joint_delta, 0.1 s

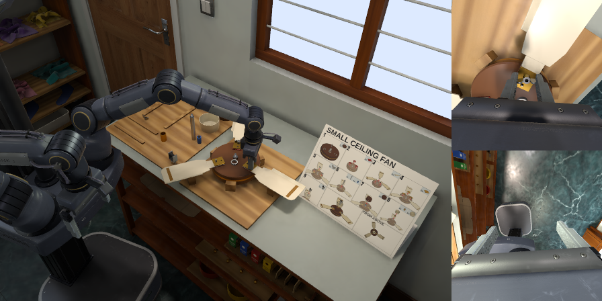R joints -4 7 15 91 -21 90 20, 396 -207 399, 0 0 -100, 0 -100 0, 110. L joints 5 60 -30 52 6 64 -18, 618 393 104, 1 1 -100, 7 -100 -1, 32. Torso joints 578. Base. Camera 948 -626 1201, -29 66 -69, 92 39 -1

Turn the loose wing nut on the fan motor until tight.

L525492562495434508219468 B500500500
